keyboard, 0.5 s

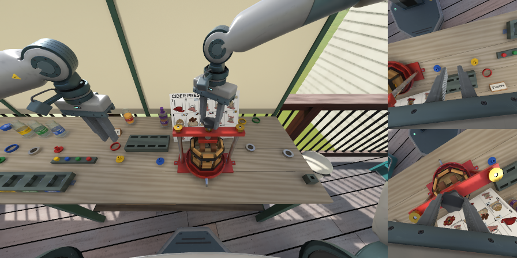R 62 344 366, 0 100 0, -79 0 61, 51. L -303 358 301, 0 100 0, -100 0 9, 26. Base. Head -1 46. Camera 664, 0 72 69, 100 0 0

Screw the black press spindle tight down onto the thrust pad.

R> d1 f1 q23 z15
